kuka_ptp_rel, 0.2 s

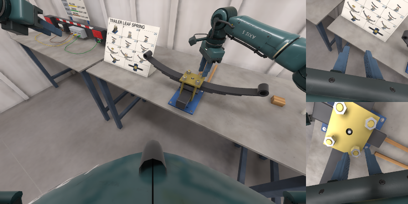R joints 90 33 -81 65 -93 97 -64, 585 -237 169, 1 1 -100, 99 10 1, 33. L joints 91 70 -61 107 -103 73 26, 544 335 350, 74 -14 -66, -18 -98 0, 32. Torso joints 409. Base. Head 0 48. Camera 108 0 485, 67 0 -74, 0 -100 0

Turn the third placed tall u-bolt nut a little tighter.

R: PTP_REL {A1 -0.87, A2 0.02, A3 -0.23, A4 0.09, A5 -0.35, A6 -0.91, A7 0.02}
L: PTP_REL {A1 -0.03, A2 -0.04, A3 -0.02, A4 -0.08, A5 -0.01, A6 -0.03, A7 -0.04}
